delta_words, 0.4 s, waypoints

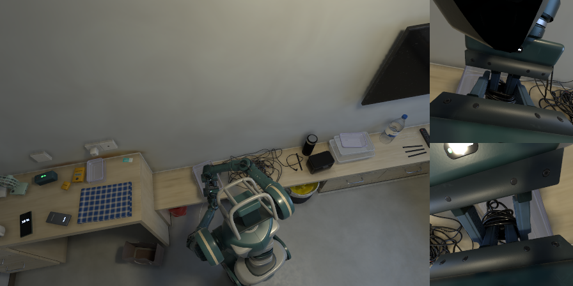R -159 1916 785, 3 100 0, -99 3 -11, 14. L -163 1880 794, -12 10 99, 99 0 12, 49. Base. Camera 1998, -6 86 50, 100 7 0

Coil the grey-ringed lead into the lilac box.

R right 1 up 1 tipaway 0 close 7 L right 1 up 1 tipaway 0
